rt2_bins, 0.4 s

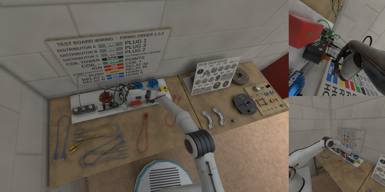R 847 388 143, 80 58 -18, -58 81 6, 0, tips 25 52 154, 26 80 156, 9 64 89, -14 61 79, -31 59 73. Base. Camera 360 365 989, 43 -14 -89, -9 -99 11

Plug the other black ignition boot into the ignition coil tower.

0 128 128 122 128 128 128 255 126 128 128 128 128 128 128 128 128 128 128 128 128 128 128 128 128 128
